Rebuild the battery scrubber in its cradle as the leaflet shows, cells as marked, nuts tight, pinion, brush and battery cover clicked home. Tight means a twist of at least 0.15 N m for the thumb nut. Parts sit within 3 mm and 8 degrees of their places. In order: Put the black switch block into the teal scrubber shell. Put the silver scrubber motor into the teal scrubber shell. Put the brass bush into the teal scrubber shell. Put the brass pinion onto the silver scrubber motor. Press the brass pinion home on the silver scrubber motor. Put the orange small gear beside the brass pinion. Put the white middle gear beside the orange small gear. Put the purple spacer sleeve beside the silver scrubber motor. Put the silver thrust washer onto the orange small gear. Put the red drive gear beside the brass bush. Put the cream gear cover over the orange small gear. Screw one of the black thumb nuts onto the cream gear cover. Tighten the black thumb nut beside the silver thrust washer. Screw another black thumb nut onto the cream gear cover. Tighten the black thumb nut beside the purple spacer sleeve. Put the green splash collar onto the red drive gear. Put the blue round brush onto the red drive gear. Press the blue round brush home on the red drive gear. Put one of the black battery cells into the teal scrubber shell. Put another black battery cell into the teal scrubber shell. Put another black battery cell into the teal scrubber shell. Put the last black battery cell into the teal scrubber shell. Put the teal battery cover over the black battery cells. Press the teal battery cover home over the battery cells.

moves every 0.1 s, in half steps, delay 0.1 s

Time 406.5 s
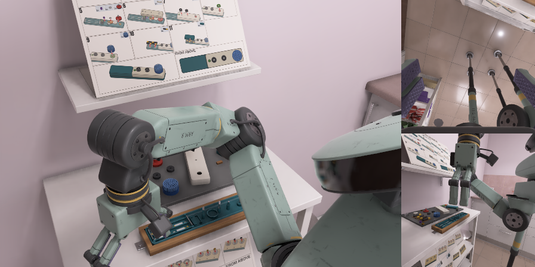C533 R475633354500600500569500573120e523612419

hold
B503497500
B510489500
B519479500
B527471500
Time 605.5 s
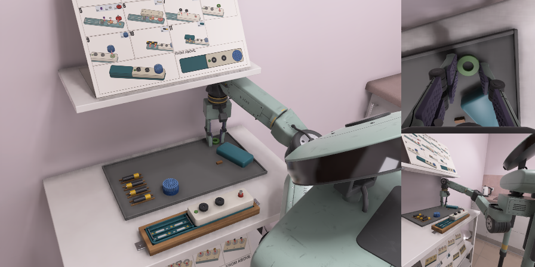C533 R517681515499600501598501521031e574647450

R508482494538500533500
R505484494520500520500
R495478488519502521500
R489462470531506538500
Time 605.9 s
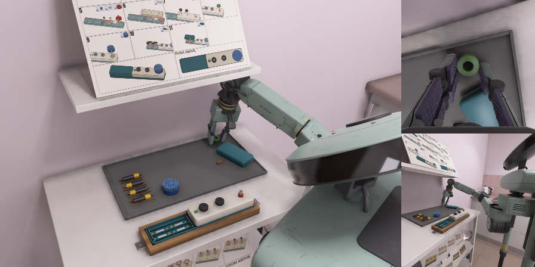C533 R518678514482596522597513522030e591650444

R500450436530520545500
R508454406511536539500
R517468385486550525500
R524482375464558514500
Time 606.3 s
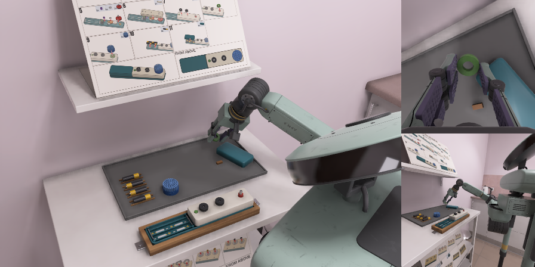C533 R518669500464584541593536508030e608655432

R529488369449562504500
R532488369444564497500
R533486367447564488500
R532484372452562485500e493436468
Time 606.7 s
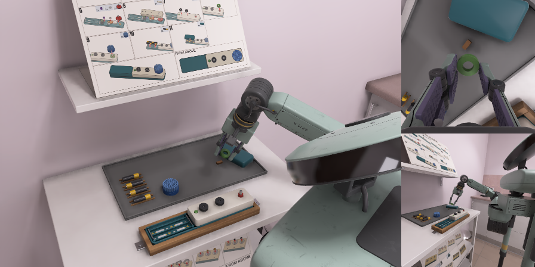C533 R524666473476594525584533457030e613645423

R532480374459560483500e494462482
R533478383468558482500e497482492
R531482397475554483500e498490496
R525488413481546486500e499500502
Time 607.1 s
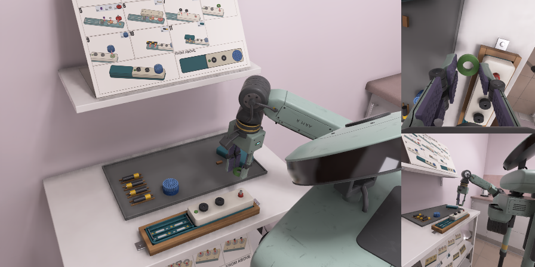C533 R531662449494600507560509421030e613637418

R517498443488530490500e499508507
R507510474e500510506
R502514494
R500508500
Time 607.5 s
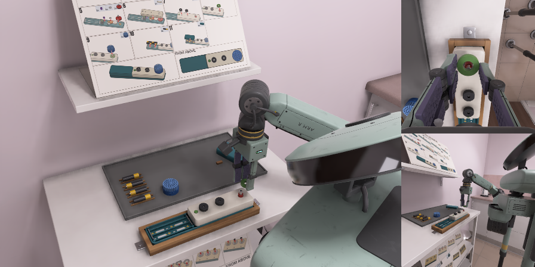C533 R534662439500600501546501411030e613638418

hold
hold
R487502494
R478504489
R481508489
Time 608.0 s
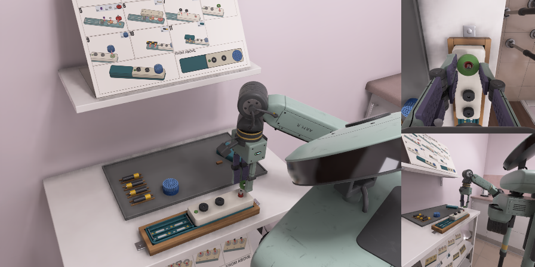C533 R532663438500600500546500411030e613638419

R490510494
R497512497
R498514499
R500516500
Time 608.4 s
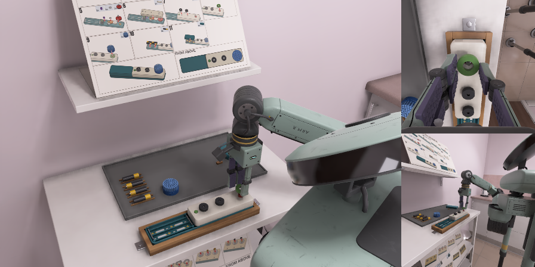C533 R530665437500600500546500411030e612637420

R500516500
R500516500
R500516500
R502514501
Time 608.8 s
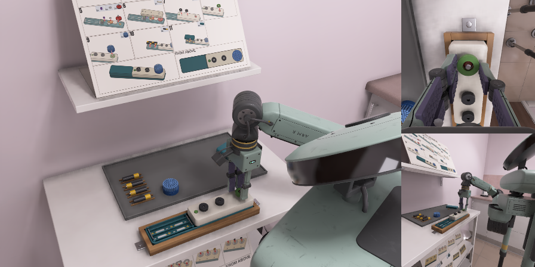C533 R530669437500600500546500411030e613639420

R500510500
R500504500
hold
hold
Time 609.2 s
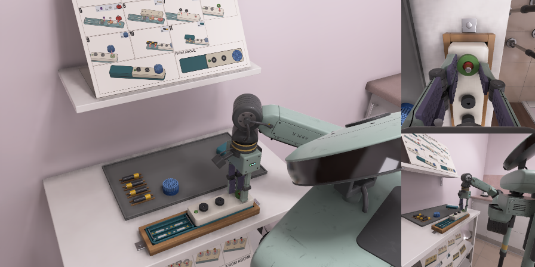C533 R530670437500600500546500411030e613640420

R500502500500500500527
hold
hold
hold
hold
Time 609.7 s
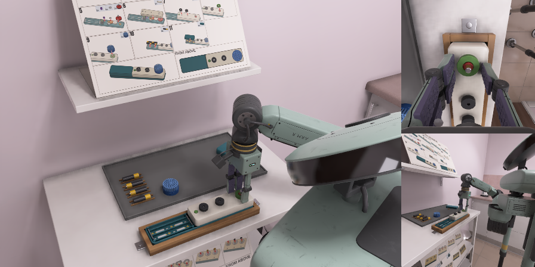C533 R530670437500600500546500411042e613640420

hold
hold
hold
R500492500
R500478500
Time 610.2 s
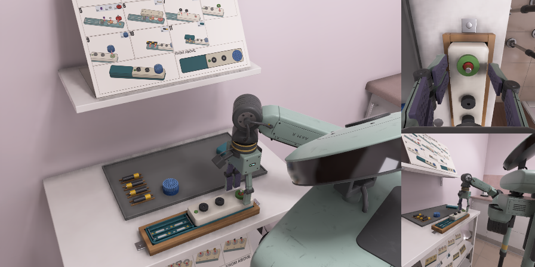C533 R530670437500600500546500411058e613640420

R483472507
R456476517500502503500
R428486528500502506500e445482548
R408492536503502508500e430494566
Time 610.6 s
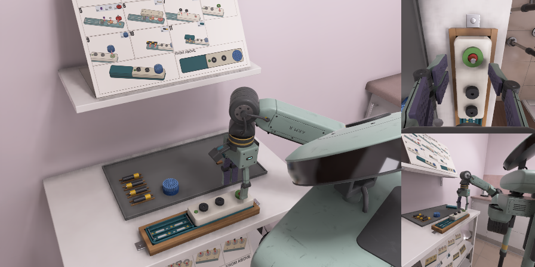C533 R526666439499600500545501411058e609637422

R396500540508500509500e424496566
R394508540512500510500
R395516536515500510500
R397520533516500512500
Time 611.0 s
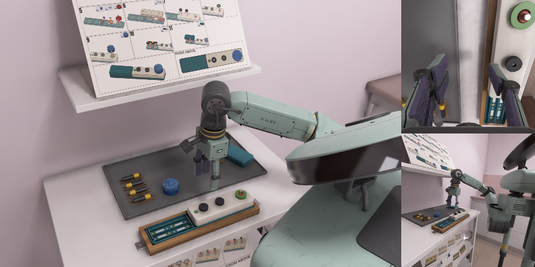C533 R506665446494600504545507411058e594635435

R407520531518500513500e443506535
R418518527518498513500e446526541
R445514518512500510500e462524528
R474508509506500505500
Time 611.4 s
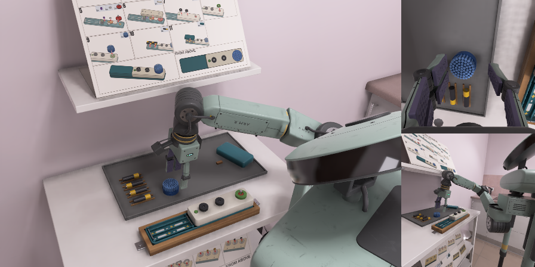C533 R486669452487598515544520412058e581636442

hold
hold
R500500500
R500502500
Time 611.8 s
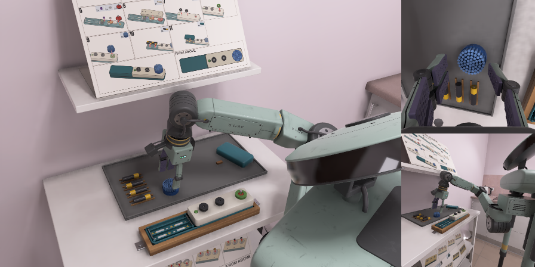C533 R483670453484597518544523413058e579637444

R500508500
R500522500
R500540500
R499548502489500491500
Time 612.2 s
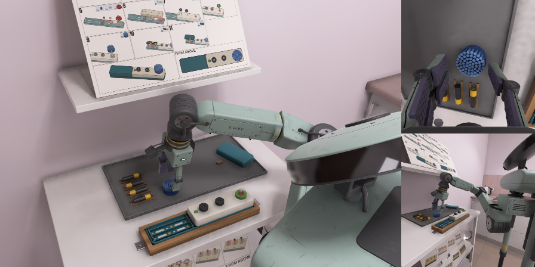C533 R483673453484597518544523413058e579638444

R496540505470500474500
R495522506465500470500
R496510505479500482500
R500500500
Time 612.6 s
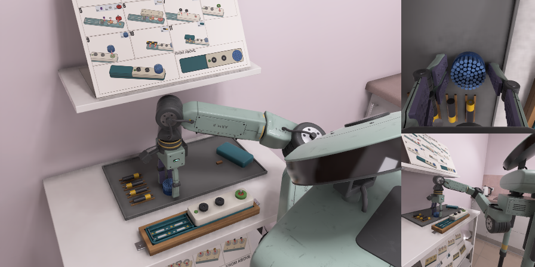C533 R482680454499600501545501411058e571640448

R501498498
hold
R500500500502500501483
R500500500
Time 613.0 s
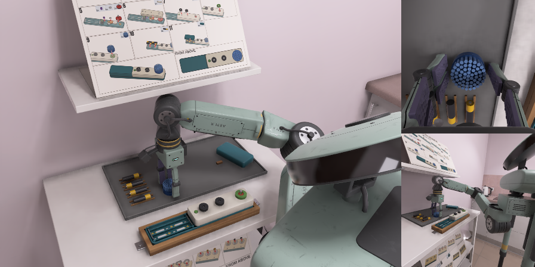C533 R482680454500600500545500411058e570640448

R500500500500500500500
hold
hold
hold
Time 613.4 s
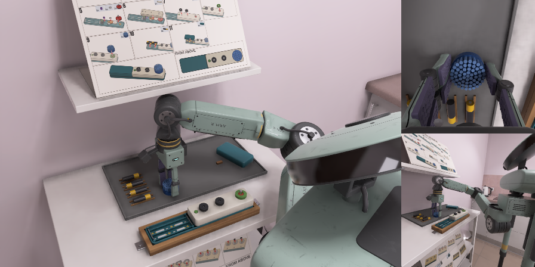C533 R482680454500600500545500411046e570640448

R500500500500500500493
hold
R502496501496500510500
R504484501492500528500
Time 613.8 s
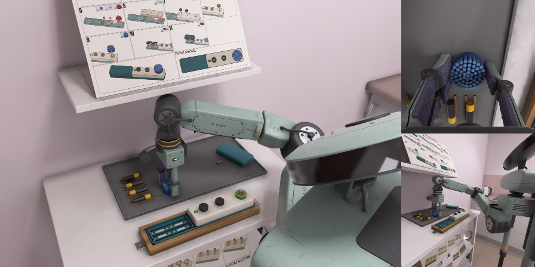C533 R482680454500600500545500411046e570640448

R522476496487502542500
R547472485485502542500
R572470475485502532500
R588466468486502517500
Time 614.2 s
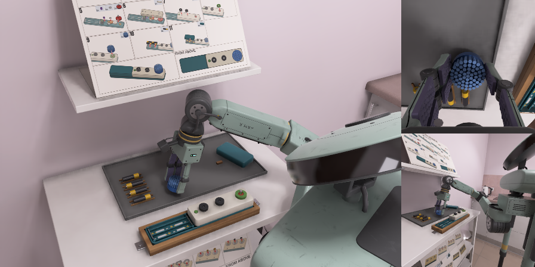C533 R489675452473596492544505410046e585649446

R598462463490502499500
R606458460497500482500e562450437
R606460460505498470500e550422430
R609460460512498465500e542426430
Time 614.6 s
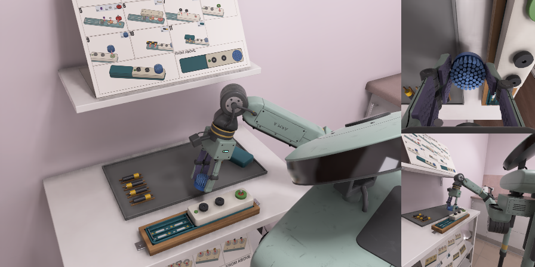C533 R509667445475596488543500410046e602651436

R602468464515496465500e533448441
R590476470515496468500e528450440
R565490477512496474500e522458447
R530506489e513474466
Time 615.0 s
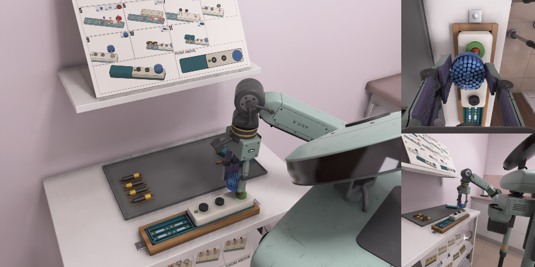C533 R529661438496600499544501410046e611639422

R507514498e506488484
hold
R500502500
hold
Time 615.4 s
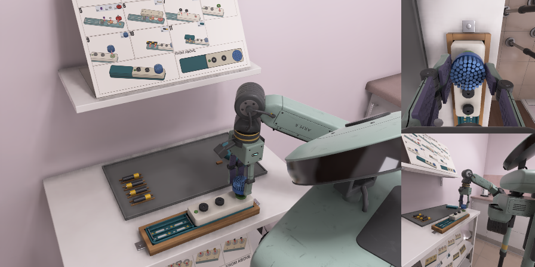C533 R531663437500600500545500411046e613636418

hold
R502504501
R502508501
R500512500
R500512500
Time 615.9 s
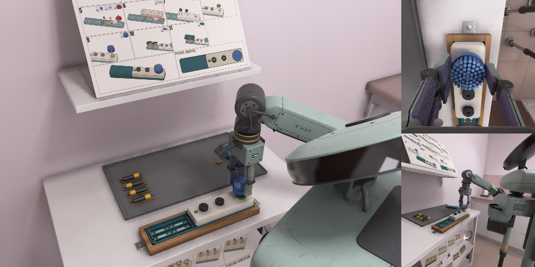C533 R531664438500600500545500411046e613636418

R500512500
R500512500
R500510500
R500508500
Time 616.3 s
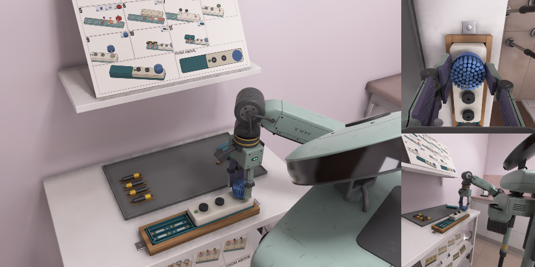C533 R531667438500600500545500411046e613637418

hold
hold
R500504500500500500510
R500504500500500500507
hold
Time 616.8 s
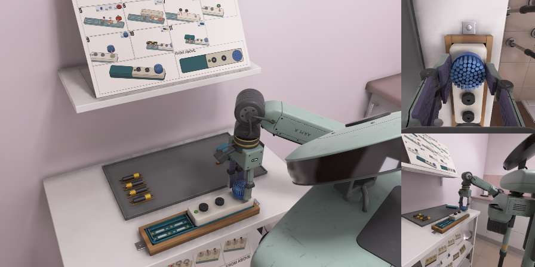C533 R531667438500600500545500411047e614638418

hold
R500494500
R500484500
R500472500
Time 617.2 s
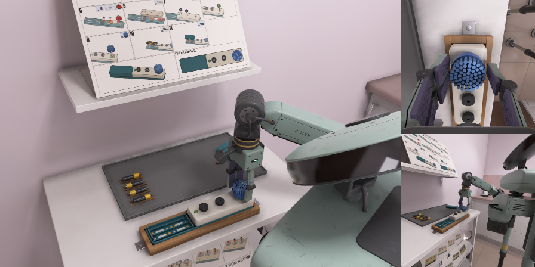C533 R531667438500600500545500411053e614638418

R500462500e488494511
R500466500
R500482500
hold
